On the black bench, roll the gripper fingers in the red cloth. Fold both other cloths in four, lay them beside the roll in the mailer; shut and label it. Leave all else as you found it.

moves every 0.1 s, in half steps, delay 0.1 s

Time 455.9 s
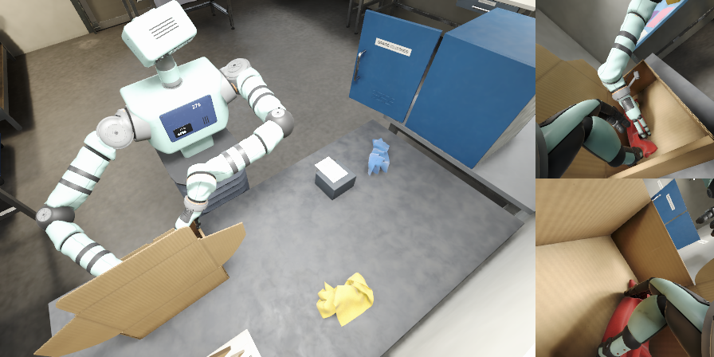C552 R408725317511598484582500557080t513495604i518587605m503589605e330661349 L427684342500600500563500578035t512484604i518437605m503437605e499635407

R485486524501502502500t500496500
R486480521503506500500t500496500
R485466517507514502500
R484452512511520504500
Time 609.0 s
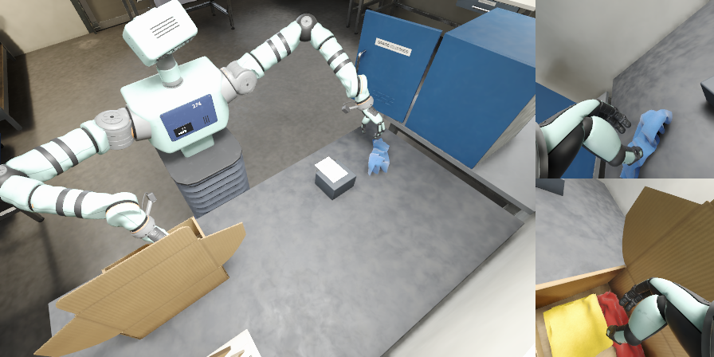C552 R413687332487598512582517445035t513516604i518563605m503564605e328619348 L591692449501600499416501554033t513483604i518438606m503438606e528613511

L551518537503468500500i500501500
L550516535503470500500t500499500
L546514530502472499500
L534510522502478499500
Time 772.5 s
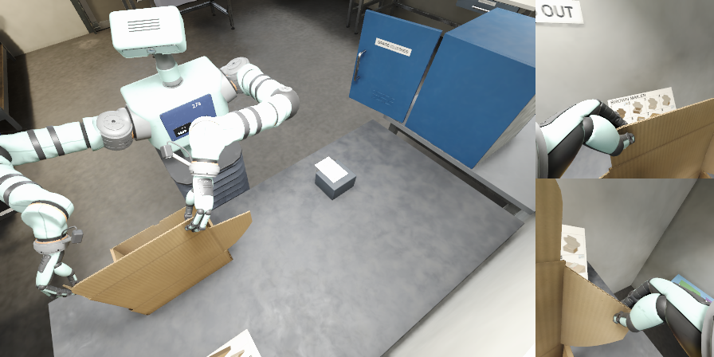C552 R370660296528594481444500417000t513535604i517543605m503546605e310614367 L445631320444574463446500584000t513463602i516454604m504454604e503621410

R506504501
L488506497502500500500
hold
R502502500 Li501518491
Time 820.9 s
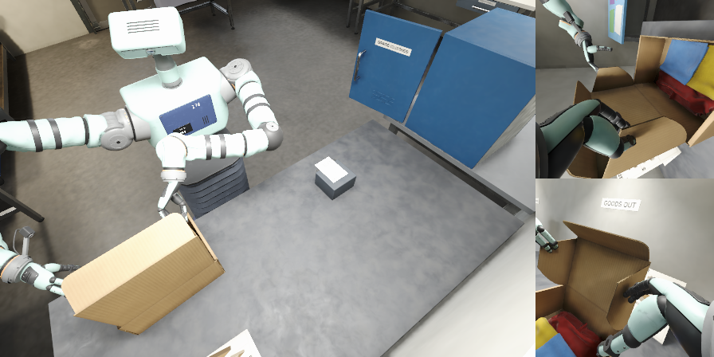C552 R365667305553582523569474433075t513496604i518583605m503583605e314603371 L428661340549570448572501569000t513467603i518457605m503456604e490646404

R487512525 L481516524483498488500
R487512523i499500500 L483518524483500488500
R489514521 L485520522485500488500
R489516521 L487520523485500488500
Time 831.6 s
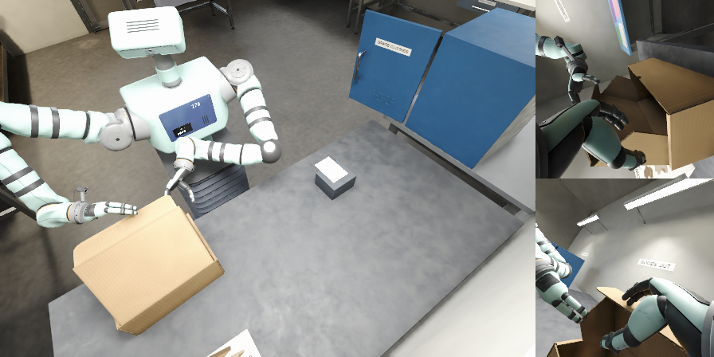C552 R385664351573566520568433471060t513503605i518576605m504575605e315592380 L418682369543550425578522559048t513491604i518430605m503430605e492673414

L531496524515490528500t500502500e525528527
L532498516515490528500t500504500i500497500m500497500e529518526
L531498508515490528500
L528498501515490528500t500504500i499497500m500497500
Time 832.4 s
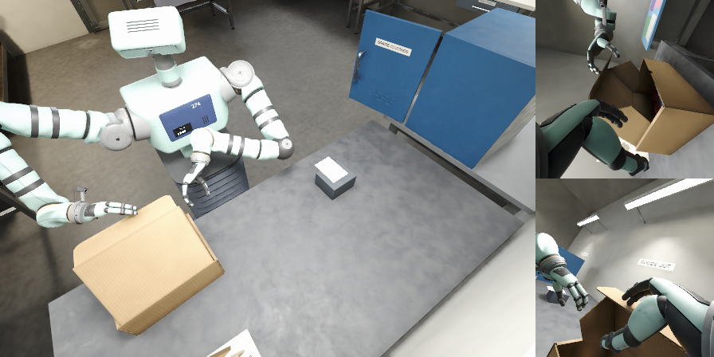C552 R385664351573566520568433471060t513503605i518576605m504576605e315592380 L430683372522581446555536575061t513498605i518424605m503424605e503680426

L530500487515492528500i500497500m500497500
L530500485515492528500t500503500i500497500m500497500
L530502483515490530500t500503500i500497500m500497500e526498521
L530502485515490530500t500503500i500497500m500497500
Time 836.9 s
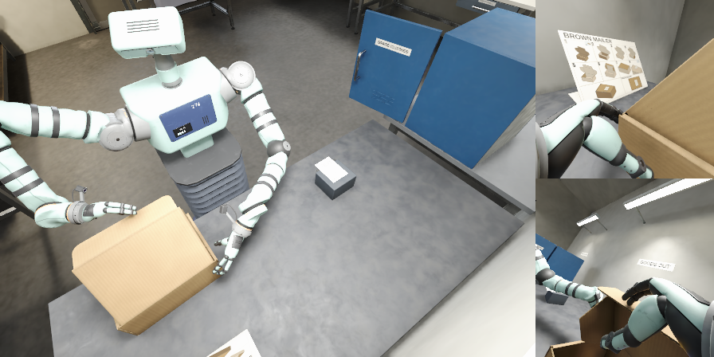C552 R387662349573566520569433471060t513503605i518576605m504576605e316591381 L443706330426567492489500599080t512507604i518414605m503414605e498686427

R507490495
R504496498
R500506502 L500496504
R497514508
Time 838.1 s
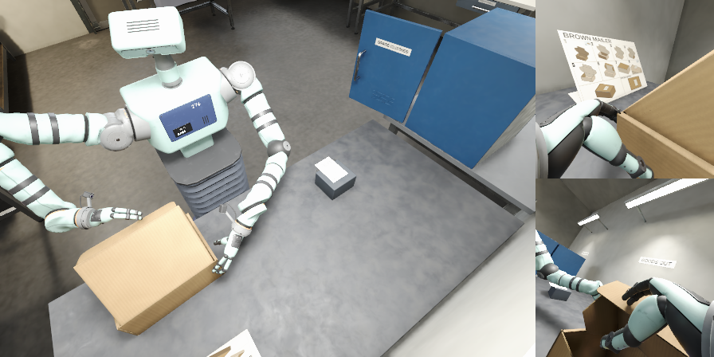C552 R385673351573565520568433471060t513503605i518576605m504576606e312600376 L443706331426567492489500599080t512507604i518414605m503414605e497686427

R499522506
R500516504
R502512502
R502508502
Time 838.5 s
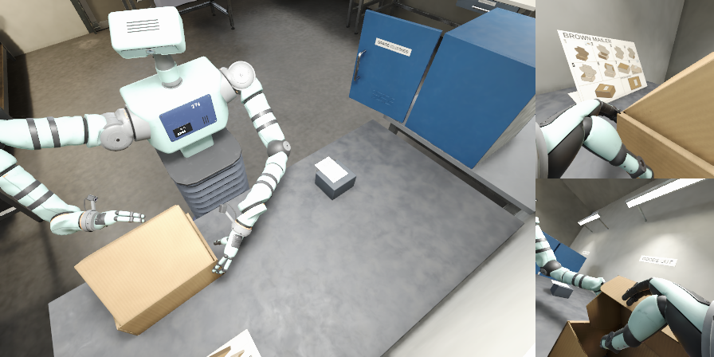C552 R385678351573565520568433471060t513503605i518576605m504575605e310605374 L443706331426567492489500599080t512507604i518414605m503414605e497686427

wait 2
Rm499499500
hold
R500498502 L502496502t500499500i500501500m500501500
L504490502t500495501
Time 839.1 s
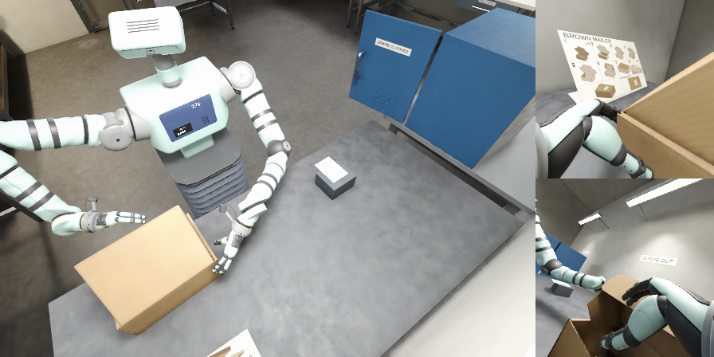C552 R385678351573566520568433471059t513503605i518576605m504575605e310605374 L443706331426567492489500599080t512507604i518415605m503414605e498686427

Rm499499499 L506480501t500497500m500502500e513486493
L512468499t500496501i500501500
Rm499500499 L516458498t500489501i500508501m500504500
Rm499500500 L512454497t500497500i500504500m500505500
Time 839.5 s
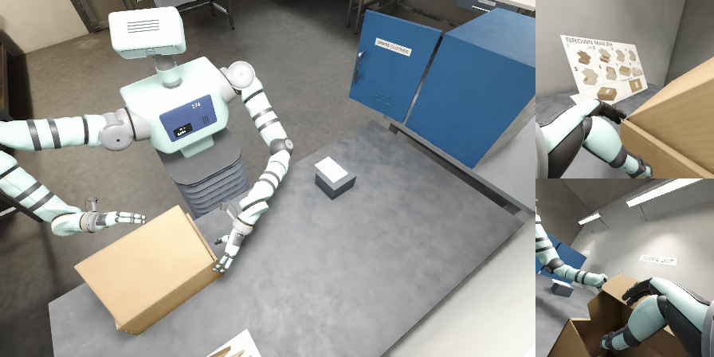C552 R385678351573566520568433471059t513503605i518576605m504574605e310605374 L445700330426567492489500599072t513502605i518417606m503417605e501683426

Rm499501500 L507456495500502498500i500503499m500505500
Rm499501501 L499460490500502496500t500501499i500501499m500505500
L493464487500502496500t500499499i500503499m500505500
L489468487500502496500t500497499i500505500m500505500
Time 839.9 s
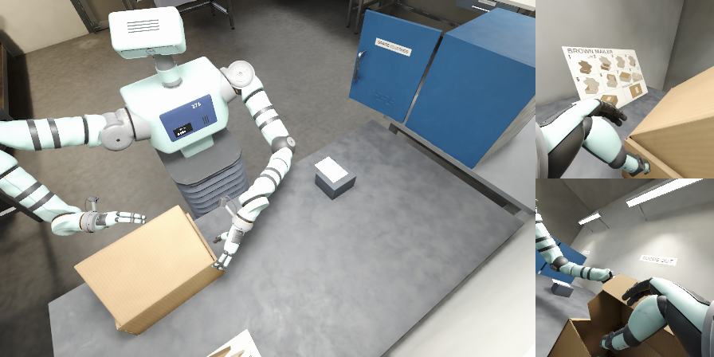C552 R385678351573566520568433471059t513503605i518576605m503575605e310605374 L446692328427568493490500600065t513499605i518421605m503422605e502678423

L487470488500502496500t500496500i500506500m500505500
L487470488498502496500t500495500i500505500m500505500
L487468488498502496500t500492500i500505500m500502500
Rm499501500 L487470488500502496500t501483499i500511500m500505500
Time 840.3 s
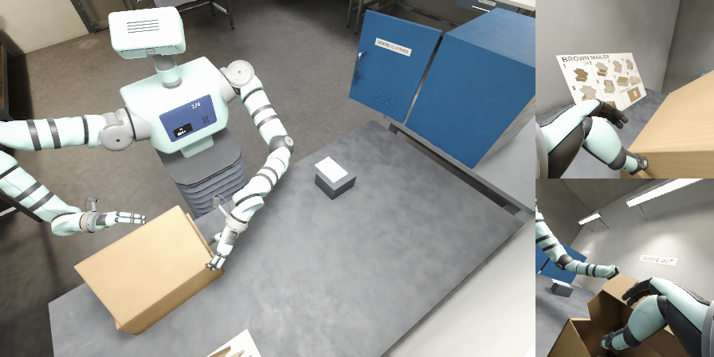C552 R385678351573566520568433471060t513503605i518576605m503575605e310605374 L443686325429570494492500600054t513495604i518428605m503428605e500673418

L485472490500502496500t500497500i500505500
L483472492498502496500t500497500i500504500m500505500
Rm500501500 L481474494498502496500t499499500i500503500m500505500
L478474495500502496500t500497500m500505500
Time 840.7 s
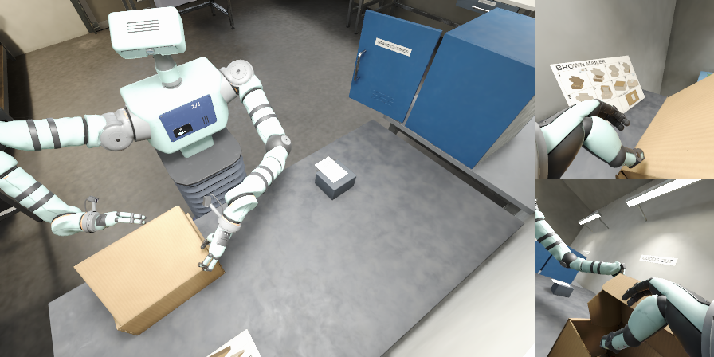C552 R385678351573566520568433471060t513503605i518576605m503576605e310605374 L439680322432573496494500600040t513486604i518435605m503433605e497667413

L476474495500502496500m500501500
L474476497498502496500t501487498i500508499m500504499
Rm500500501 L472478501498502496500t500497500i500504500m500505500
L470480502500502496500t500497500i500504500
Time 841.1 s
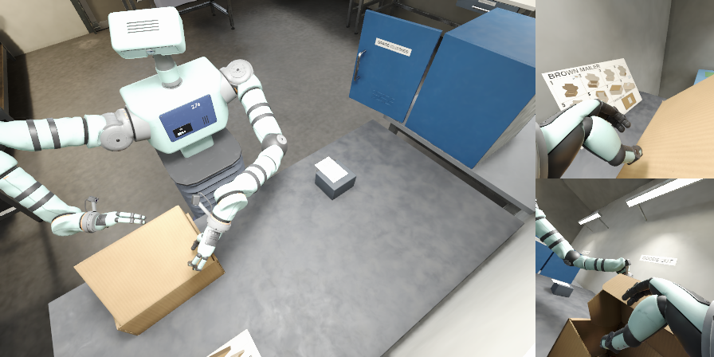C552 R385678351573566520568433471060t513503605i518576605m503576605e310605374 L433676321434575497496500600026t513478604i518442605m503438605e494662409

L470482502500502496500t499499501i500503501m500504501
L471484503500502496500i500504500m500505500
L473484503500502496500t500497500i500504500m500505500
L475486505498502496500t500496500i500505500m500506500
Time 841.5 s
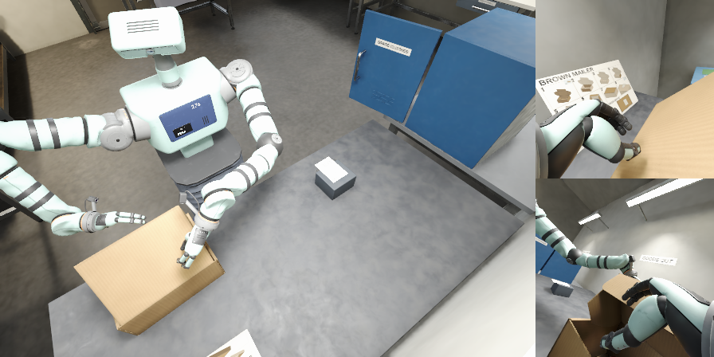C552 R385678351573566520568433471060t513503605i518576605m503576606e310605374 L426673321437577499497499600020t512477604i518445605m503444605e490659407

L477488505498502496500t500496500i500505500m500505500
L475492509t500496500i500505500m500505500
Rm500500499 L473496511t500496500i500505500m500506500
L478504516t500496500
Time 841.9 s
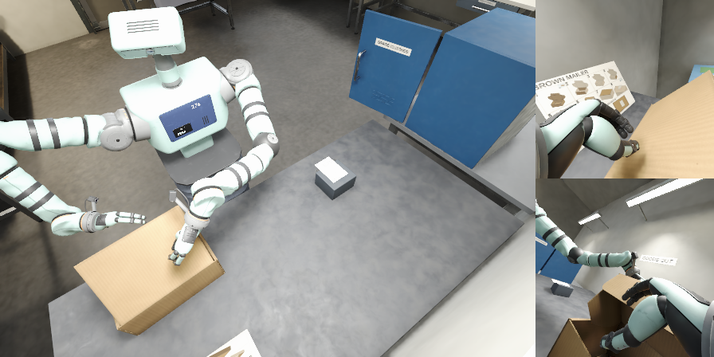C552 R385678351573566520568433471060t513503605i518576605m503576606e310605374 L420672322438578499498500600010t513473604i518451605m503450606e487658405

L486508516t500496500i500503500m500504500
L494508513500500500500t500497499i500503499m500502499
L497506510t501489496i500508497m500504498
Lt500499500i500501500m500501500
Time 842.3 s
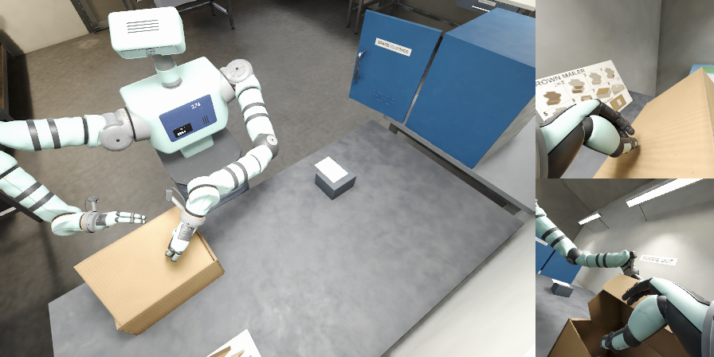C552 R385678351573566520568433471060t513503605i518576605m504576605e310605374 L418674324438579499498500600001t513468604i518455605m503454605e487660406

Lt500494498i500504499m500502499
Lt500495499
Rm499499501 Lt500502501i500498500m500499500
Li500497501m500498501
L499500506
L497504510
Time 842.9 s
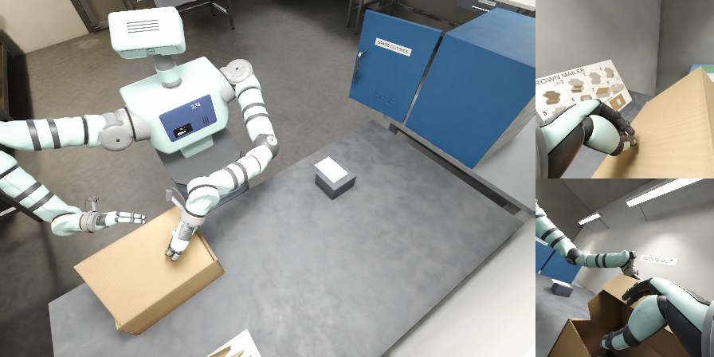C552 R385678351573566520568433471060t513503605i518576605m504576605e310605374 L418674324438579499498500600001t513468604i518454605m503454605e487660406

L497504510
R502500502 L497502508
L497504508
R502500500 L495504509
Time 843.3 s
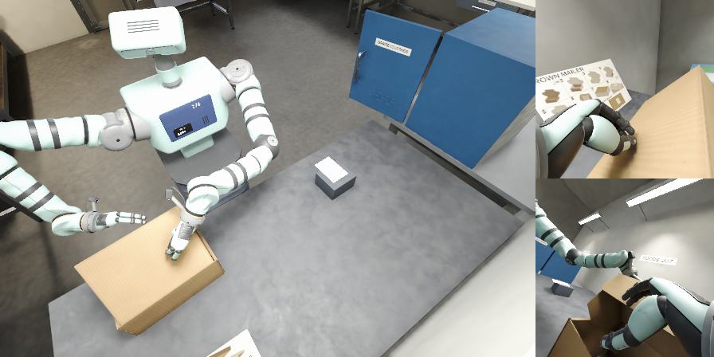C552 R385679351573566520568433471059t513503605i518576605m503574606e310605374 L417675326438579499498500600000t513466604i518454605m503454605e488661407

L493506509
R502500500m499502500 L493506509t499503501
R502502502m499503500 L495506509t499504502
R502502502 L495508509t499505502
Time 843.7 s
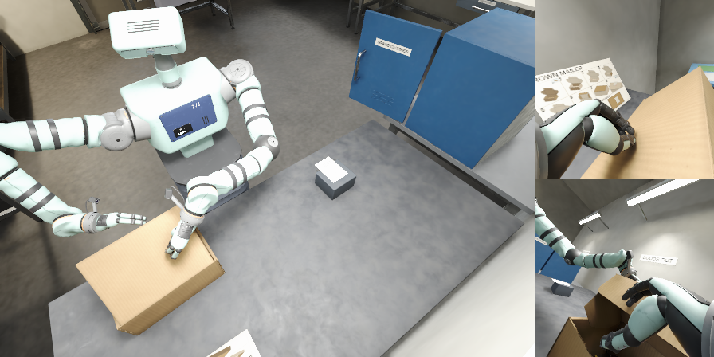C552 R386679351573566520568433471059t513503605i518576605m503574605e309606373 L416677327438578499498500600000t513465604i518454605m503454605e488662407

R500508504m499504500 L495508509
R500514504 L495508511t499506501
R500518504 L495508511
R500518504m499504500 L495508509t499507502
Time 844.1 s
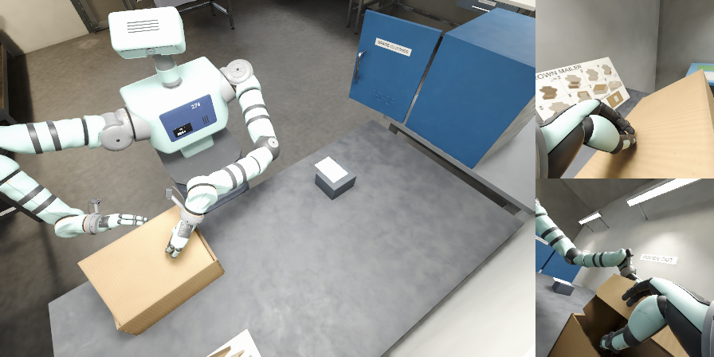C552 R385683351573566520568433471059t513503605i518576605m503574605e308610372 L415679328438579499498500600000t513465604i518454605m503454605e488664408

R500516504 L495508509t498508502
R502516502m499504500 L495508509t498508502
R502514502m499505500 L495506507t498509502
R502510502 L495506507t498510502
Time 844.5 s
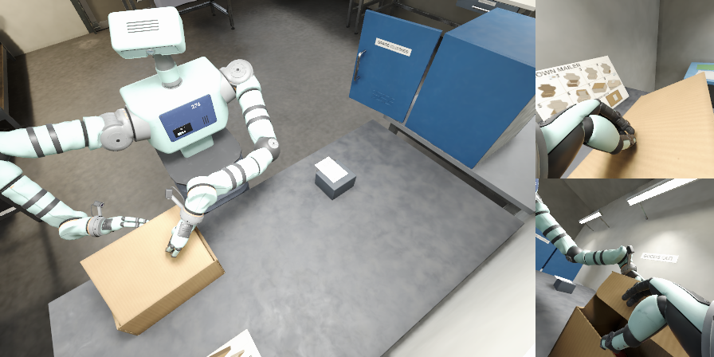C552 R385687352573566520568433471059t513503605i518576605m503574605e307614371 L414680329438579499498500600000t513466604i518454605m503454605e488665408

R502508502 L497506508
R502504502 Lt499510502
Rm500506500 L499502506
R502498502 Lt499511502
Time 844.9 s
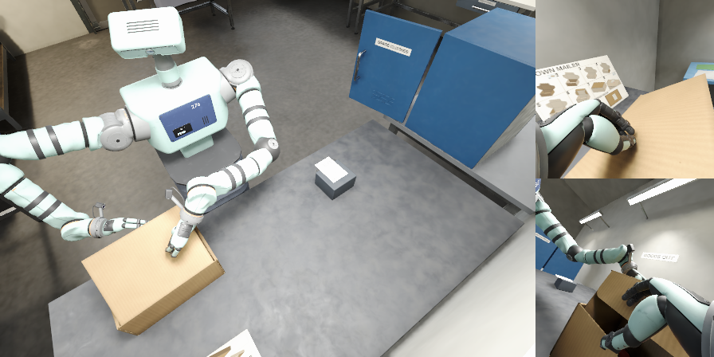C552 R385688352573566520568433471060t513503605i518576605m504576605e307615371 L414681330438578499498500600000t513466604i518454605m503454605e488666409

Lt499511503
Rm499505500 Lt499512503
hold
R502498502 L497502506t499512502
R500502502 L497504508t498513502
R500504504m498505500 L497506510
R502506504 L495508507t498514503
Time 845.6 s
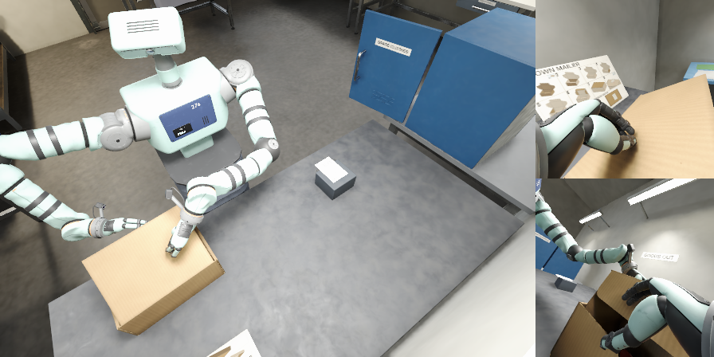C552 R385689352573566520568433471060t513503605i518576605m504576605e306616371 L414681330438578499498500600000t513466604i518454605m503454605e488666409

R502508504 L495508509
R500510504 L494510513
R500510504 L489506523t499515503
R500510504 L482502532
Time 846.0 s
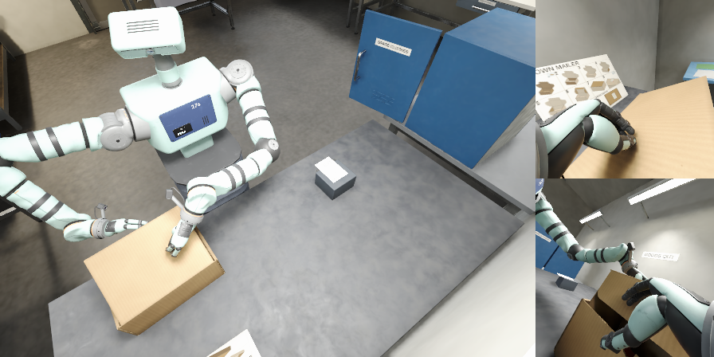C552 R384692353573566520568433471060t513503605i518576605m504575605e306619370 L413683331438579499498500600000t513465604i518454605m503454605e488668410

R500510504 L485504528t499516503
R500510502 L490510517t499516502
R500510502 L495514509
R502510500m498507499 L495514507t498513501
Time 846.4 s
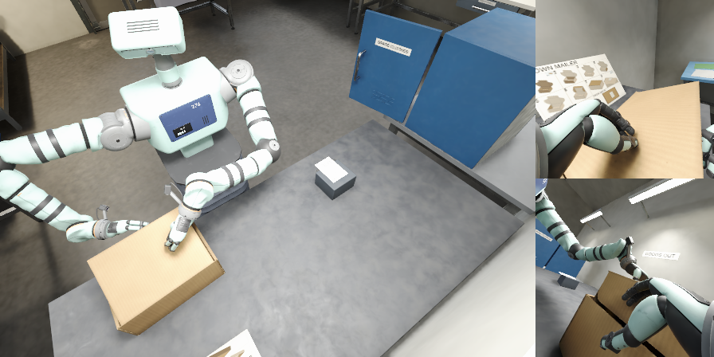C552 R384695353573566520568433471059t513503605i518576605m504574606e305622370 L411684335438578499498500600003t514469605i518454605m503454605e489669411

R502508500 L495512507t497513502
R502506502m498508499 L495510507t497512502
R502504502 L497508508t498507501
R502500500 L497506508t499497499i500503499m500502500
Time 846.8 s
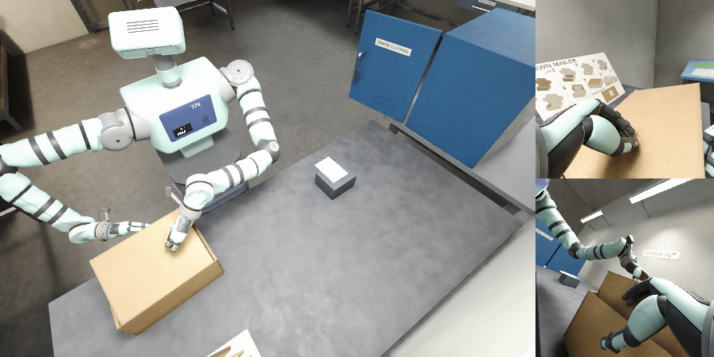C552 R384698354573566520568433471059t513503605i518576605m504573605e304624370 L411685335438579499498500600004t514470605i518454605m503454605e488670411

Rm498509499 L497506506t500491497i499506498m500503499
Lt500490497
R502496498 Li500504498
Rm498509500 Lt500503502i500497501m500500501
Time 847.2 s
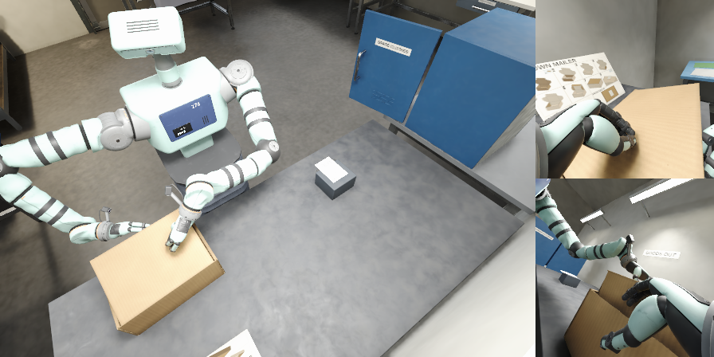C552 R384698354573566520568433471059t513503605i518576605m504574605e304625370 L410686336438579499498500600000t513465603i517457605m503453605e488671411

Rm498509500 Lt500504502m500500501
Lt500503501i500497501
hold
Rm498509499 Lm500499501
Lt500501500
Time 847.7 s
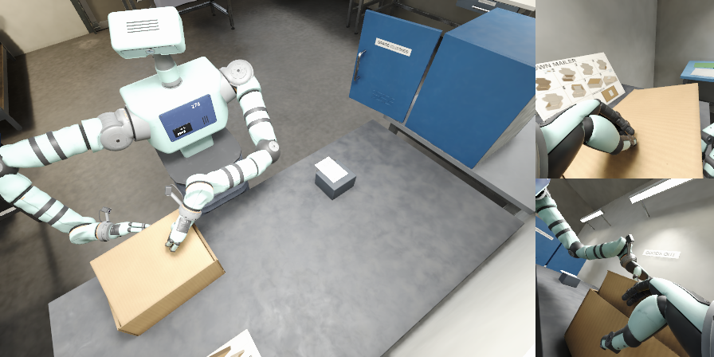C552 R384699354573566520568433471060t513503605i518576605m503576605e304625370 L410686336438579499498500600001t513467604i518453606m503454605e488671411

hold
Rm498508499
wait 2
Lt500501501m500500502
hold
Rm499508499
Lt499501500
Lm499499501
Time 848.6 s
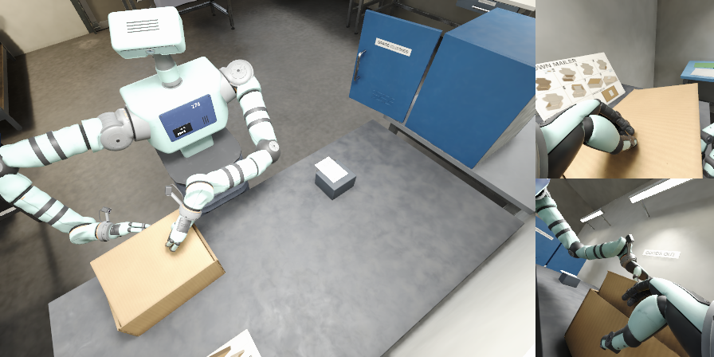C552 R384699353573566520568433471060t513503605i518576605m503576606e304625370 L410686336438579499498500600002t512468605i518453606m503453605e488671411

Rm499508500 Lt499501500
hold
hold
Lt500501500
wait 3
Lt501500500
Rm500508499
hold
hold
Rm499508499
hold
Lm500499501
Lm500499500
hold
hold
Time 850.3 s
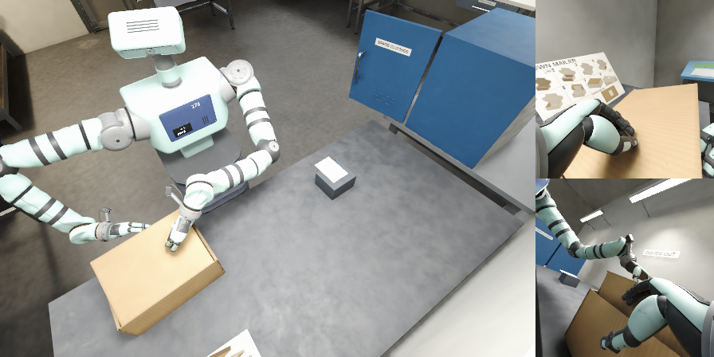C552 R384699353573566520568433471060t513503605i518576605m504576605e304625370 L410686336438579499498500600003t513468604i518453606m503453605e488671411

Lt499500500m500499501
Rm498508499
Lm500500501
hold
Rm498507499
